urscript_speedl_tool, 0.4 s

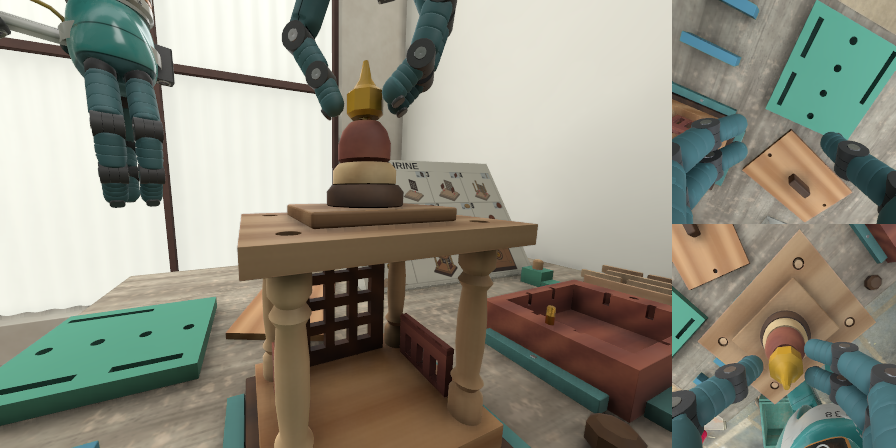R 20 -71 183, 0 100 0, 94 0 -35, 30, tips 0 -24 145, 12 23 147, -12 23 146. L -194 -3 230, 0 100 0, -68 0 73, 55, tips 0 36 145, 12 -35 147, -12 -35 147. Base. Camera 200, 0 14 99, 100 0 0

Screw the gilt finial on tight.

speedl(in_tool([0.001, -0.001, 0.000, 0.00, 0.00, -0.01]), a=5) # right
rq_move(215) # right
set_thumb([0.000, 0.015, 0.000]) # right
set_index([0.000, -0.013, 0.000]) # right
set_middle([0.000, -0.013, 0.000]) # right
speedl(in_tool([0.000, 0.000, 0.000, 0.00, 0.00, 0.00]), a=5) # left
rq_move(144) # left
set_thumb([0.000, 0.000, 0.000]) # left
set_index([0.000, 0.000, 0.000]) # left
set_middle([0.000, 0.000, 0.000]) # left
set_base([0.000, 0.000, 0.000])
